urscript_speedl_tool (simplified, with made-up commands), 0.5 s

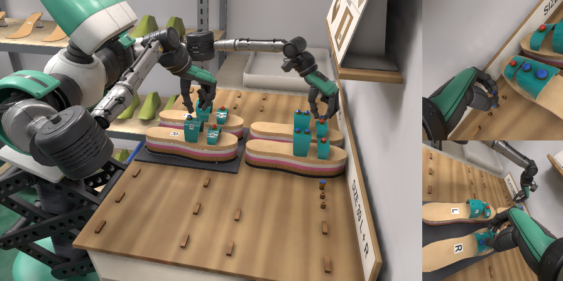R -36 420 887, 1 100 -1, 79 0 61, 20, tips 17 29 125, 24 64 125, 7 63 125, -10 40 66, -22 39 59. L 337 502 997, 4 100 -2, -85 5 53, 8, tips 15 -35 124, 24 -59 125, 6 -58 125, -10 -43 56, -22 -41 52. Base. Camera 581, 0 51 86, 100 0 0

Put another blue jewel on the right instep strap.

right: speedl(in_tool([-0.165, 0.073, -0.027, -0.02, -0.01, 0.27]), a=5)
right: rq_move(181)
right: set_thumb([-0.005, -0.004, -0.002])
right: set_index([-0.002, 0.006, 0.000])
right: set_middle([0.000, 0.007, 0.002])
right: set_ring([0.000, 0.000, 0.000])
right: set_little([0.000, 0.000, 0.000])
left: speedl(in_tool([0.084, 0.129, -0.129, -0.01, 0.00, 0.23]), a=5)
left: rq_move(255)
left: set_thumb([0.000, -0.005, 0.000])
left: set_index([-0.001, 0.002, 0.000])
left: set_middle([0.001, 0.003, -0.001])
left: set_ring([0.000, 0.000, 0.000])
left: set_little([-0.001, -0.003, -0.002])
set_base([0.000, 0.000, 0.000])
